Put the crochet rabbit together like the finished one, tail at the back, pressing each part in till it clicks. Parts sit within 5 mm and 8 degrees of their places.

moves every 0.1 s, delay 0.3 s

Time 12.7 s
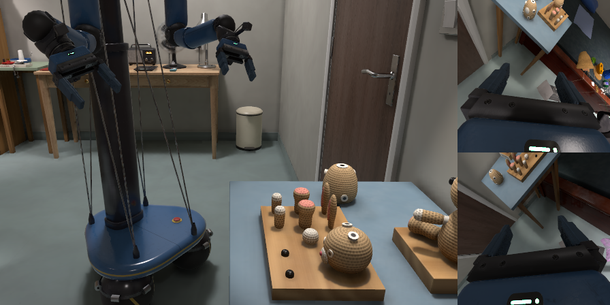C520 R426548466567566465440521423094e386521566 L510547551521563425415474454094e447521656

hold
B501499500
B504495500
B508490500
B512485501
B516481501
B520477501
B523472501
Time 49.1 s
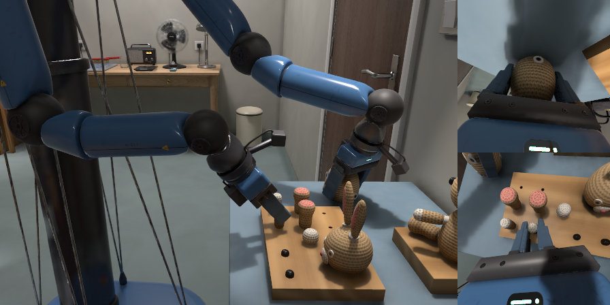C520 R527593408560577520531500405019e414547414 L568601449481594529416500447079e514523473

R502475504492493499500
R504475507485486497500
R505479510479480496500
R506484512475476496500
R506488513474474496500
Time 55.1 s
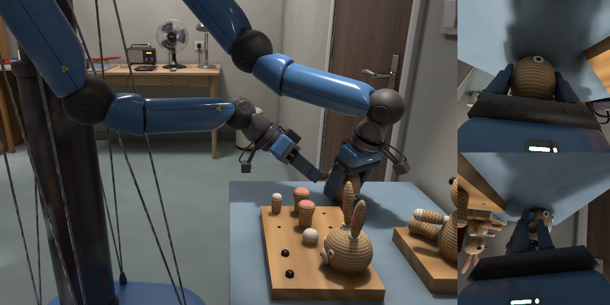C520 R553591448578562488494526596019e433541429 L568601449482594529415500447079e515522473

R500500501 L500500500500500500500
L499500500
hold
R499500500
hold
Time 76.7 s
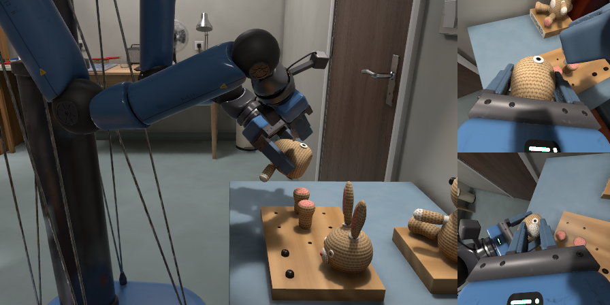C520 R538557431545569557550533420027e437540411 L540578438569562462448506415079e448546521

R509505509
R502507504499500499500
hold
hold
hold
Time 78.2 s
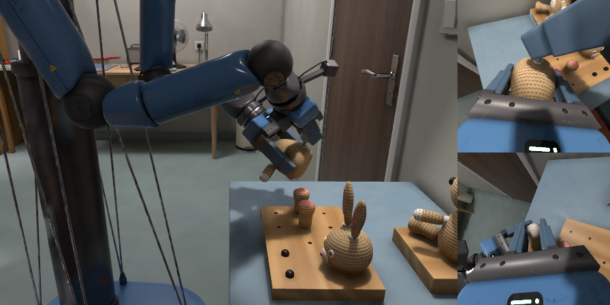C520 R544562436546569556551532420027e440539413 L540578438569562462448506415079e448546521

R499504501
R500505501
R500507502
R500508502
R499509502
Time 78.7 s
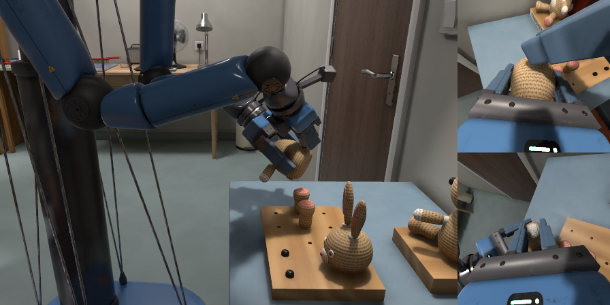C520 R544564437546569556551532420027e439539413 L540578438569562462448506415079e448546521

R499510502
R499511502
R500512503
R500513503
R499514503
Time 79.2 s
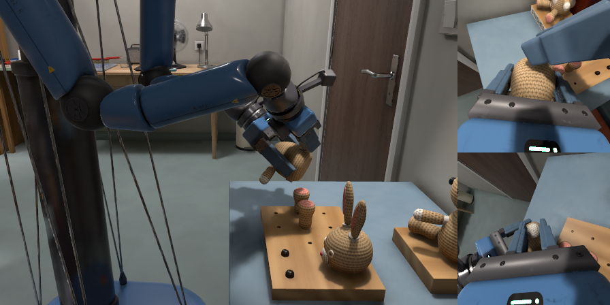C520 R544566437546569557551532420027e439539413 L540580438568564463448506415079e448546521

R499513503
R499499500499500500500 L500498500500500500500
L500498500
hold
hold
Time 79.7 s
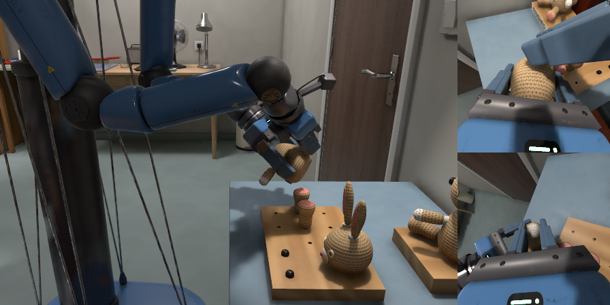C520 R544567437546568557551532420027e439539413 L540581438567564463448505414079e448546521

hold
hold
R499500500499500500512
hold
hold
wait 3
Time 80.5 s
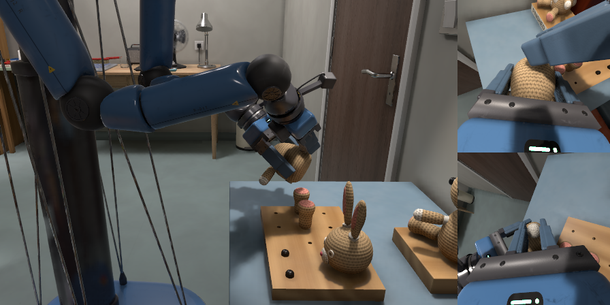C520 R544567438545569557551533420027e439539413 L539580438568564463448505414079e448546521

R498496497
R493490492
R489485484499501500507
R485485476497504499500
R484496468493508498500 L499499500498498502500
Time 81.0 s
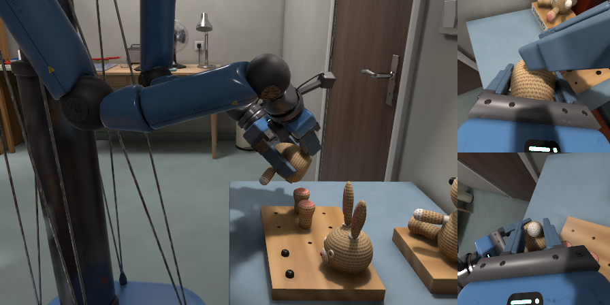C520 R543566437545569556551532420039e438540413 L540580438567564464449506414079e448546521

R487518461487514497500 L500499501495494507500
R491534459484517496500 L501499501490489513500
R492540461484517495500 L501500501485484519500
R494536467487514496500 L500501501482480523500
R495527476492508498500 L499501500481479524500
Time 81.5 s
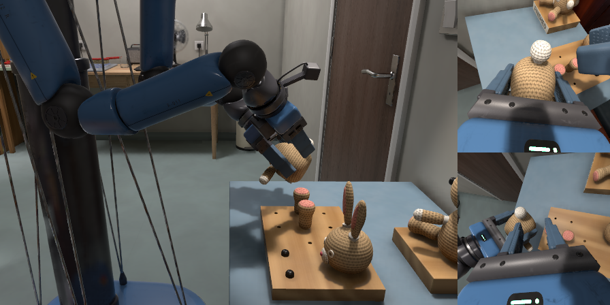C520 R536567420556574538538518409046e425545412 L540580439565567464454497411079e449547519

R497516485496504499500 L499500499481479524500
R498507493 L499499500481479525500
R499502498 L500498500481479525500
R500501500499500500500 L499499499481480525500
L499499499481480526500
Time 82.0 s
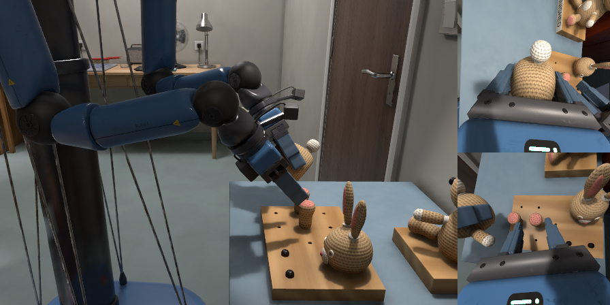C520 R533581406564576515521501402046e417547414 L540581439546579460501454411079e452548513

L499498499482481527500
L499497498482481527500
L500497498482482527500
L500497499484485524500
L501497499487489518500
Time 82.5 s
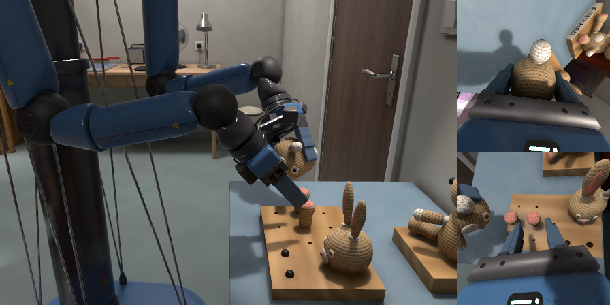C520 R533582406564576514521500402046e417547414 L539580438524579444558442443079e457548508

L501498500492493511500
L500498500497497505500
L499499500
L500500500500500500500
L500500500
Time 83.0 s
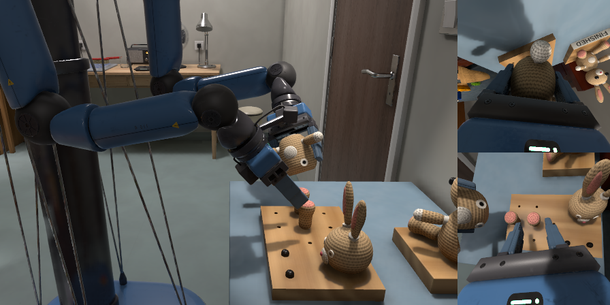C520 R533582406564576514521500402046e417547414 L540579438511571430586458471079e459548507

hold
hold
R505506501
R510512502
R512514503
R512513503
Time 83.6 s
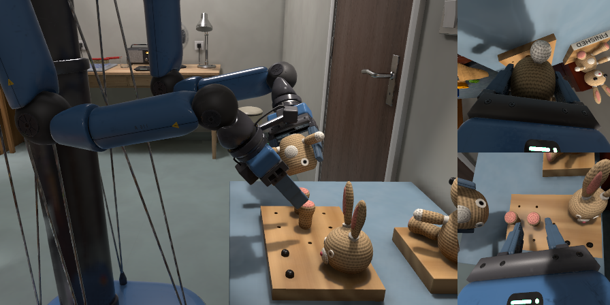C520 R533582406564576514521500402046e418546414 L540579437511571430586458472079e459548507

R509510502
R505506501
R502503501
hold
hold
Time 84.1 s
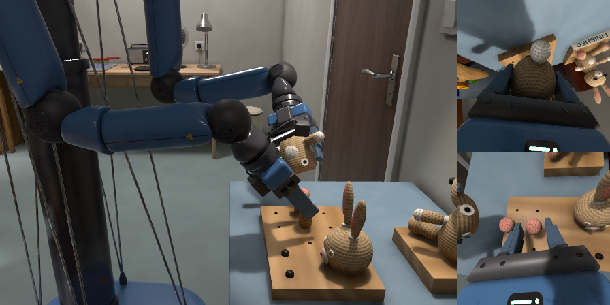C520 R539589407564576514521500402046e423545413 L540579437511571430586458472079e459548507

R499500500500501500460
R499500500500500500460
R500500500500500500460
hold
R500499500500500500467
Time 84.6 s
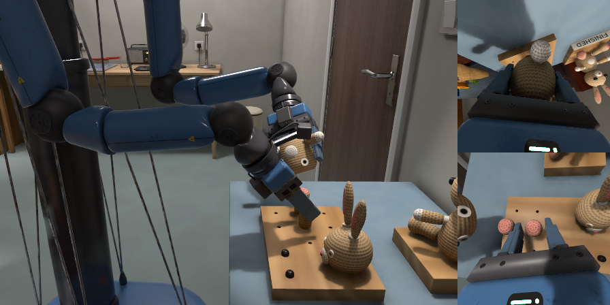C520 R539590407564576514521500402046e423545413 L540579437511571430586458472079e459548507

hold
hold
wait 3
R500490500
R499481500499499499500
R498480502494491498500
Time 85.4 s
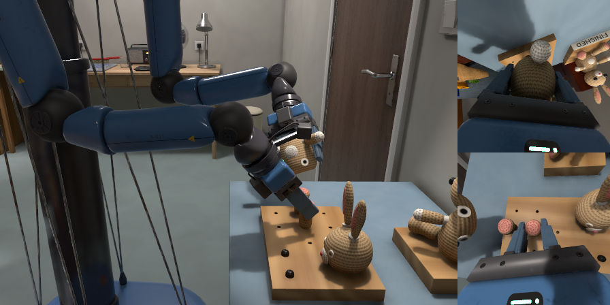C520 R539589407564576514521500402030e423545413 L540579437511571430586458472079e459548507

R496484503488482497500
R495488504483475495500
R494491504480472494500
R493493505480471494500
R493495505480470493500
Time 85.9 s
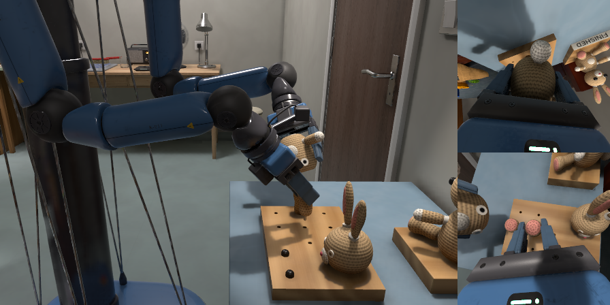C520 R538581408564575516539486409030e422545413 L540579437511571430586458472079e459548507

R494495505479470492500
R494495505479471492500
R493495505480471491500
R493496505480470491500
R493496505480470490500
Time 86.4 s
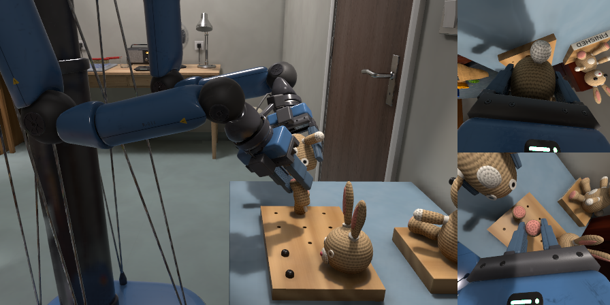C520 R535578411563574522574450455030e420546413 L540579437511571430586458472079e459548507

R493495505480471490500
R493496505480472489500
R493497505480471489500
R493496505480471488500
R493496506480471488500
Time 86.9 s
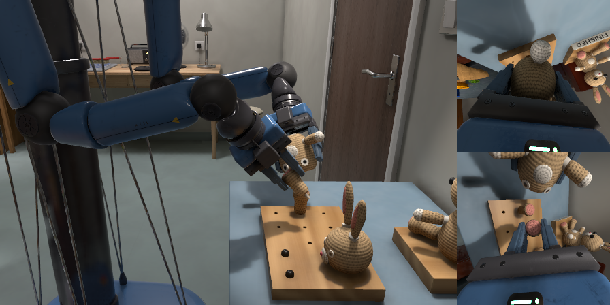C520 R531575414563572529570431521030e417547414 L540579437511571430586458472079e459548507

R493497506480472487500
R493496506480472487500
R492496505480472486500
R492496506480472486500
R491496506480472485500
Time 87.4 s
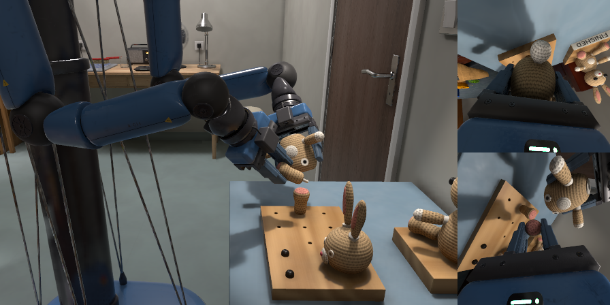C520 R527574417562570535527439575030e414547414 L540579437511571430586458472079e459548507

R491495506481472485500
R490495506481473485500
R490495507482475485500
R490495507486480488500
R491495506491487492500
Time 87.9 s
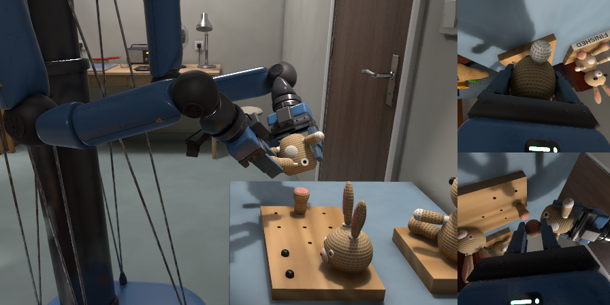C520 R522571420560568542468473591030e411548415 L540579437511571430586458472079e459548507

R494496504495493495500
hold
hold
hold
R499508500
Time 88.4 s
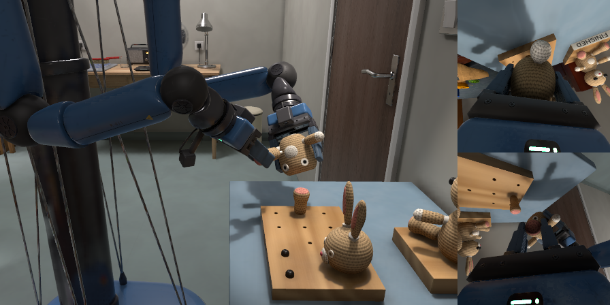C520 R518569423560566545442498581030e407548415 L540579437511571430586458472079e459548507

R499516501
R499520501499501501500
R500520502499502501500
R503514504
R505505505
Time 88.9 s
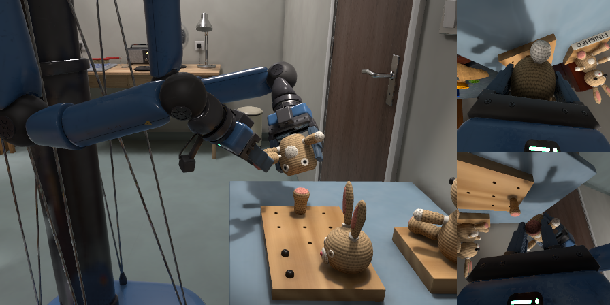C520 R518574423560566545442497581030e406548416 L540579437511571430586458472079e459548507

hold
R501500501
hold
hold
R500499500
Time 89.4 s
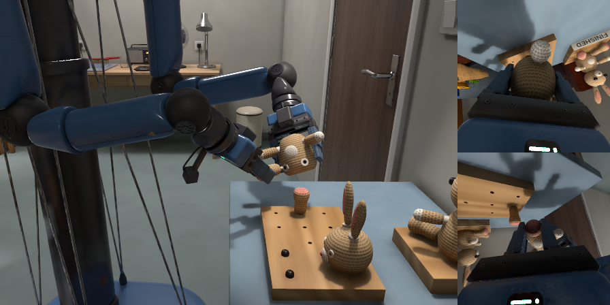C520 R520579425560567543443498582030e407548416 L540579437511571430586458472079e459548507

R501499500
R503500501
R504500502
R504500503
R504500503
R504500503
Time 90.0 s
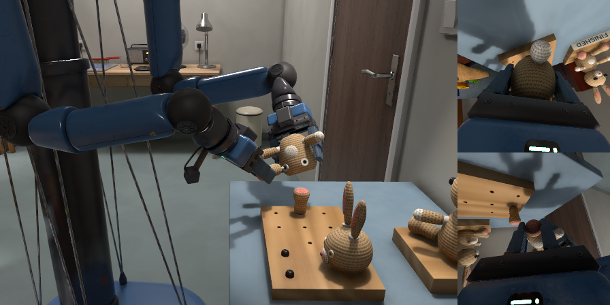C520 R520579425560567544443498582030e408548416 L540579437511571430586458472079e459548507

R504499503
R504500503
R504500503
R504500503
R505500504
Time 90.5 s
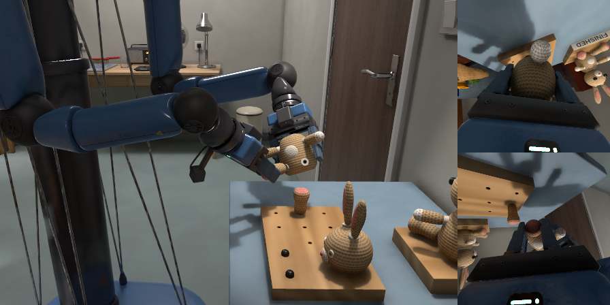C520 R523579427560567543443498582030e410548416 L540579437511570430586458472079e459548507

R506500504
R507500505
R507500506
R508500506
R509500507
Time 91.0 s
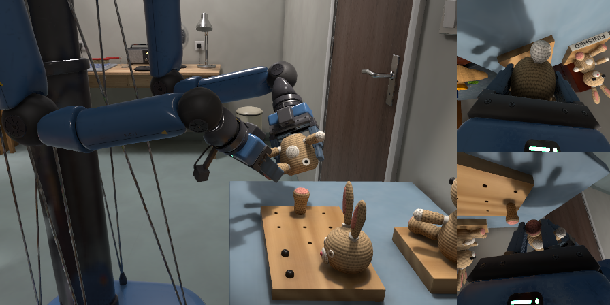C520 R524579428560568543443497582030e411548415 L541579438513571431586457472079e459548507

R499499500500500500500 L499499500500500500500
hold
hold
R500499500500501499500
hold
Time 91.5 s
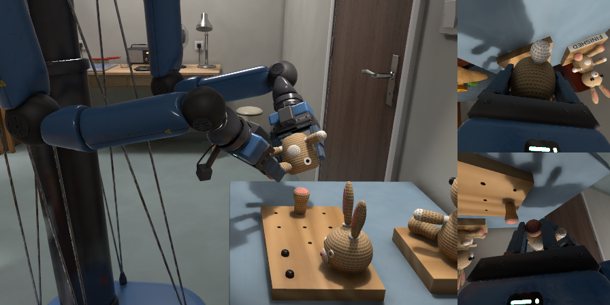C520 R525579428559568544443498582030e412548415 L541579438513571431586457472079e459548507

hold
R500499500500501500512 L500500500
hold
hold
hold
R498499499
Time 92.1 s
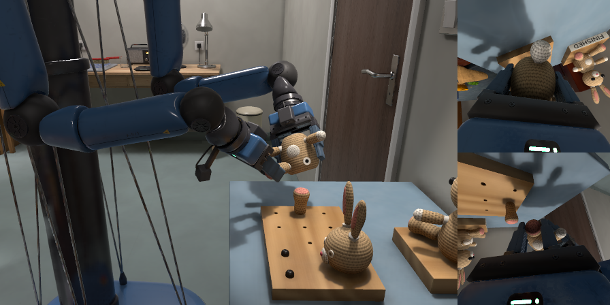C520 R525579428559568543443498582030e411548415 L541579438513571431586457472079e459548507

R493492495
R487485490499500500503
R486485489492495498500
R489489491484489497500 L501499501500501499500
R496496494476484496500 L507501505501503495500
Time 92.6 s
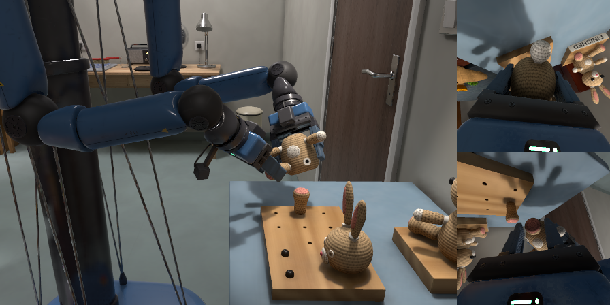C520 R523577426560568543443498582046e409548416 L541579438513571431586457472079e459548507

R503501498471480495500 L514503510502506489500
R506505499469478496500 L520504514503511480500
R506505499469478496500 L524504515505514474500
R506505500469477497500 L521504514506511478500
R506504500469477498500 L516503512505507485500
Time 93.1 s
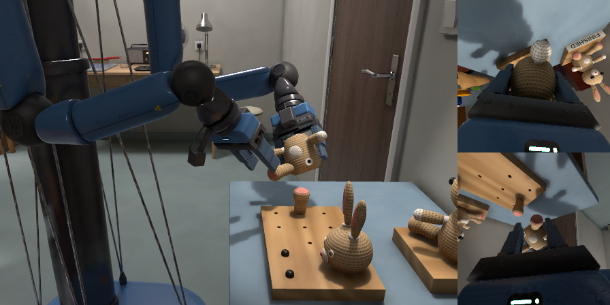C520 R520574423555578529425532557045e412548416 L545580441517571432578447465079e460548507

R507504499470477498500 L509501507502504492500
R507505500471476499500 L503500502
R508505500471476500500
R509504500470476501500
R509505500470476501500
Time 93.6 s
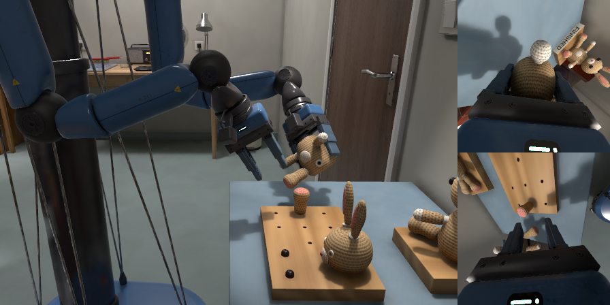C520 R524577423552586503415552494045e417547418 L554582447527569433552431450079e461548506

R509504501471476502500
R510505501471476503500
R511505502471478503500
R510504502477483502500
R509503502485488502500
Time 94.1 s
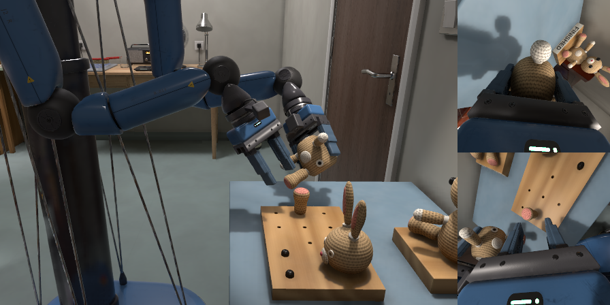C520 R529579423553582479432527432045e421546421 L554582447527569433552431450079e461548506

R505503501492494501500
R501501501497498500500
hold
hold
R500500500
